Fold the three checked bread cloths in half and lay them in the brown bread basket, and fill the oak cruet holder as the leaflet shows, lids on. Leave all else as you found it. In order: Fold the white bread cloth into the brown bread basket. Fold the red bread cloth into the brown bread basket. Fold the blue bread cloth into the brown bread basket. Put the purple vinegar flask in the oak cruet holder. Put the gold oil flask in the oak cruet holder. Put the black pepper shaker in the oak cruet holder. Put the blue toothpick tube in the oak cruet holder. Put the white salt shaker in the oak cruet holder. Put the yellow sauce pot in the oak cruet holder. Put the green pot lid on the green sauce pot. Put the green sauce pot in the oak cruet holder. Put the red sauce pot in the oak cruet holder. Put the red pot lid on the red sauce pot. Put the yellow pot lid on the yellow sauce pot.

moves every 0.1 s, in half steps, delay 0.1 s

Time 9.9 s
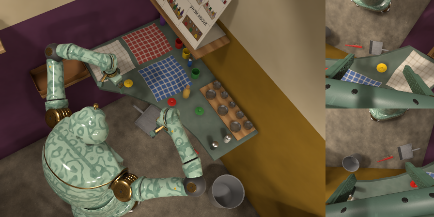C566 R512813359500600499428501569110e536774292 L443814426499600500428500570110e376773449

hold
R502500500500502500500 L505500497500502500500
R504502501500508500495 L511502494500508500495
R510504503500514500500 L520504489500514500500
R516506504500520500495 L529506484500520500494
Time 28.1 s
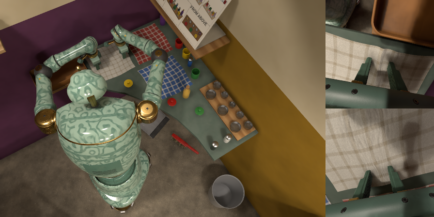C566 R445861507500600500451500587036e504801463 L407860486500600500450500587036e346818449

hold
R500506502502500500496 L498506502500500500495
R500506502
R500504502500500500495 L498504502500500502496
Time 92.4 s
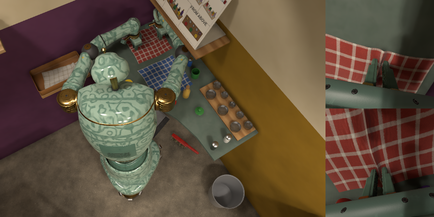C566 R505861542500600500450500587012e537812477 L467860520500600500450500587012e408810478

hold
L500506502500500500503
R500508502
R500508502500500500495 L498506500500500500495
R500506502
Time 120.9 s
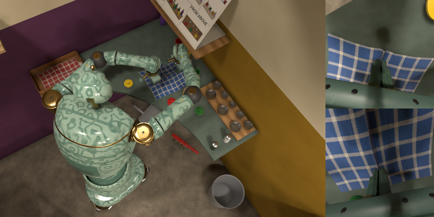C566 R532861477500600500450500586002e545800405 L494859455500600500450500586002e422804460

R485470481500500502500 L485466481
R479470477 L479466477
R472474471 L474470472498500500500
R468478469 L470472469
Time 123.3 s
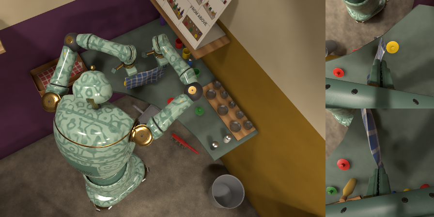C566 R504822461500600500459500591002e542779400 L464821443500600500459500591002e396775467

R480480511500516500500 L471480534502516500500e472506512
R482480511502516500500 L472482534502516500500e472500508
R484484510502514500500 L477486531500514500500e473498506
R489486508500512500500 L480488527500512500500e479504507
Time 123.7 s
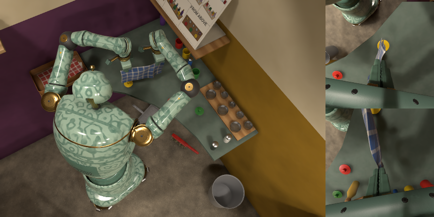C566 R499818464500600500471500596002e538776403 L458816452500600500471500596002e390776469

R491488507500510500500 L485488520500508500500
R493490505 L490492513500506500500
R496494501500502500500 L495496505
R498498498500502500500 L498498500
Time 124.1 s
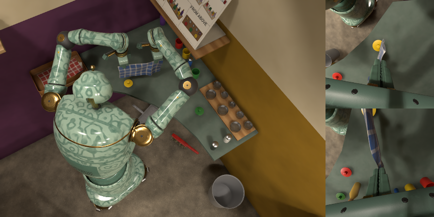C566 R498816465500600500476500597002e536775404 L455814456500600500477500597002e386776470

hold
hold
hold
hold
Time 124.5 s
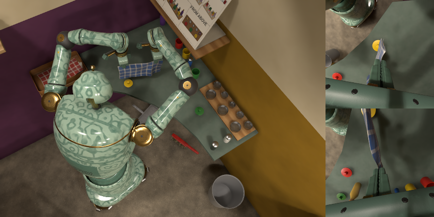C566 R498816465500600500477500597002e536775404 L455814456500600500477500597002e386776470

hold
hold
hold
hold
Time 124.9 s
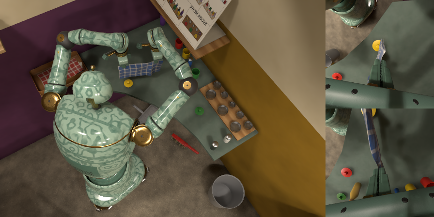C566 R498816465500600500477500597002e536775404 L455814456500600500477500597002e386776470

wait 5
B500500501
B500499509
B501497522
R498500500 B501495537
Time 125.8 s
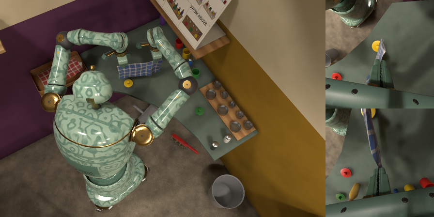C566 R496816467499600500475500597002e536775405 L453814456500600500475500597002e385776470

B501494550
B501493560
B502492568
B502491573
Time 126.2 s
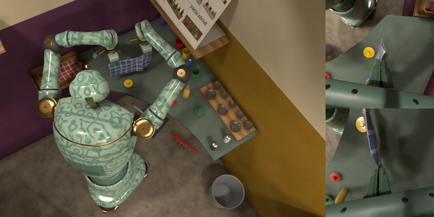C566 R480816477500600500461500592002e530775421 L439814460500600499461500592002e371776464

B503490575
B502491573
B502492567
B502493559
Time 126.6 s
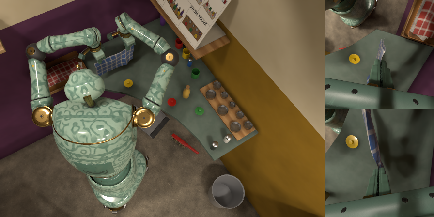C566 R455816487500600500442500581002e516775443 L419814462500600499442500581002e352776451

B502494549
B501496535
B500497521
hold
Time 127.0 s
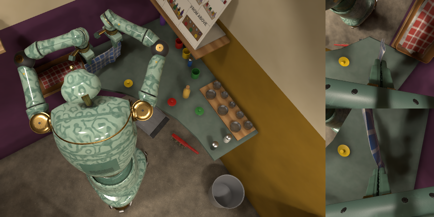C566 R439816491500600500432500573002e504775457 L407814461500600499432501573002e340776440

hold
hold
hold
hold
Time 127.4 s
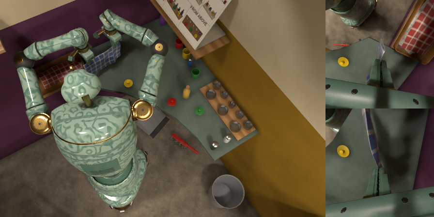C566 R439816491500600500432500573002e503775458 L407814461500600499431500573002e340776439

hold
hold
hold
hold
